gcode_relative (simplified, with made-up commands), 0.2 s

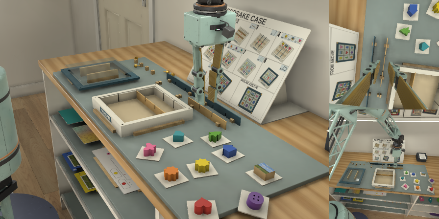R 177 -770 83, 0 0 -100, -77 64 0, 30. Base. Camera -879 -1059 546, 84 33 -43, 37 -93 0

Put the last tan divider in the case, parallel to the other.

G91 G1 X-0.1 Y0.1 Z-20.9 A-0.3 B-0.2 C0.0 S14.0
